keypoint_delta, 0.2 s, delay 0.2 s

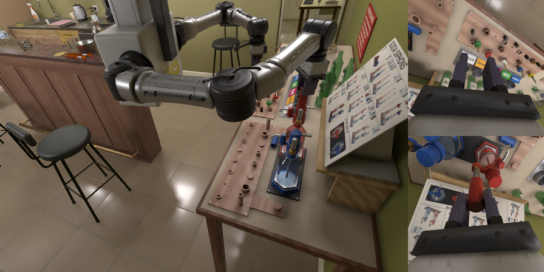R 300 387 658, -1 100 0, -10 0 100, 28. L 212 468 1072, 0 100 0, 8 0 100, 29. Base. Camera 751, -7 65 76, 99 10 0

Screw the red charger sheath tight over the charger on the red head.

R503509500499500505499500496 L500500500 B500500500
